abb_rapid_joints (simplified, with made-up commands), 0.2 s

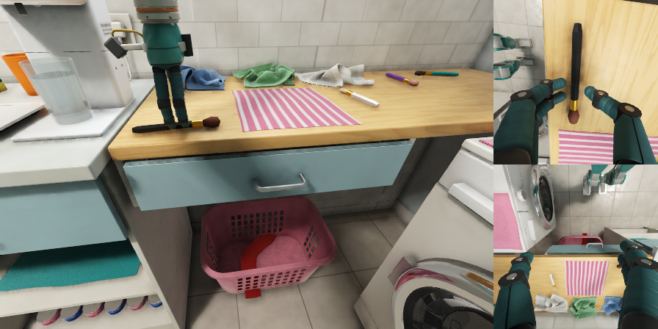R joints 94 80 -50 114 116 -110 -28, 355 -259 1167, 0 0 -100, 0 100 0, 126, tips 0 -75 146, 12 74 147, -12 74 147. L joints 95 18 -85 40 -81 81 40, 592 37 909, 1 0 -100, 100 0 1, 27, tips 0 22 145, 12 -22 146, -12 -22 146. Torso joints 487. Base. Head -11 35. Camera 195 -17 1061, 80 -16 -57, -19 -98 0
T_ROB_R: MoveAbsJ [93.7,79.9,-49.8,113.9,115.6,-109.6,-27.8], v10, fine, tool0;
T_ROB_R: g_MoveTo 126.1;
T_ROB_R: Set_thumb [0.0,-74.9,145.6];
T_ROB_R: Set_index [11.5,73.6,146.7];
T_ROB_R: Set_middle [-11.5,73.6,146.7];
T_ROB_L: MoveAbsJ [95.3,18.5,-85.3,40.3,-81.5,80.6,40.0], v10, fine, tool0;
T_ROB_L: g_MoveTo 26.9;
T_ROB_L: Set_thumb [0.0,21.9,144.5];
T_ROB_L: Set_index [11.5,-22.2,146.4];
T_ROB_L: Set_middle [-11.5,-22.2,146.4];
Set_torso [486.7];
Set_base [0.0,0.0,0.0];
Set_head [-11.0,34.9];

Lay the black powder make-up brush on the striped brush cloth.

T_ROB_L: MoveAbsJ [94.8,18.2,-85.5,40.1,-81.7,80.0,39.9], v40, fine, tool0;
T_ROB_L: g_MoveTo 31.8;
T_ROB_L: Set_thumb [0.0,25.4,145.4];
T_ROB_L: Set_index [11.5,-23.7,147.1];
T_ROB_L: Set_middle [-11.5,-23.7,147.1];
